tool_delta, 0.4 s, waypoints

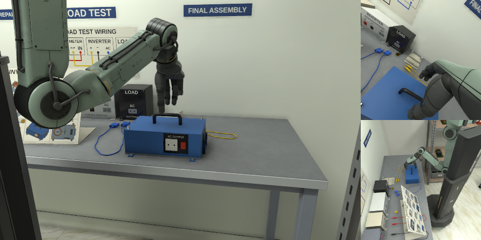R -48 225 886, -3 100 1, 22 -1 98, 93, tips 20 1 149, 31 112 151, 8 115 150, -14 48 80. Base. Camera 381, 0 30 95, 100 0 0

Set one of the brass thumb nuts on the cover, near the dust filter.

R528534497499499535470t500517500i500487500m501482500r500500500 B500500500
